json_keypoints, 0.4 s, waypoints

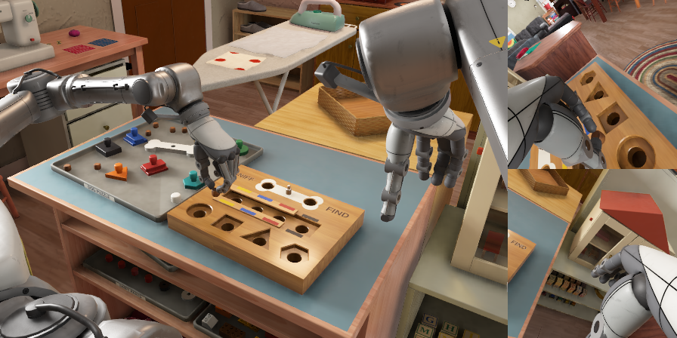R 529 -321 291, 0 0 -100, 100 0 0, 104, tips 9 -10 133, 25 112 135, 7 113 135, -11 113 131. L 549 94 93, 0 -5 -100, -11 99 -5, 2, tips 17 -37 123, 19 -63 124, 7 -48 74, -11 -44 66. Camera 32 -536 611, 61 61 -50, 71 -70 1
{"right": {"points": [529.2, -321.2, 411.1, 467.0, -321.5, 291.3, 590.7, -321.5, 291.0], "thumb": [8.8, -10.0, 133.1], "index": [24.9, 112.2, 134.9], "middle": [6.5, 112.7, 135.3], "ring": [-11.4, 113.1, 131.3]}, "left": {"points": [549.3, 99.2, 212.7, 547.8, 104.5, 92.3, 550.2, 82.7, 93.3], "thumb": [17.4, -37.3, 122.6], "index": [19.1, -63.1, 124.3], "middle": [7.1, -47.7, 74.4], "ring": [-10.8, -44.4, 66.0]}}

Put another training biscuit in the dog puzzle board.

{"right": {"points": [528.9, -322.0, 411.1, 466.9, -322.2, 291.2, 590.6, -322.1, 291.0]}, "left": {"points": [624.6, -48.8, 203.9, 623.6, -45.1, 83.5, 627.9, -64.6, 84.5], "thumb": [18.4, -40.9, 121.6], "index": [19.6, -59.5, 122.8], "middle": [7.1, -47.7, 74.3], "ring": [-10.8, -44.4, 65.9]}}
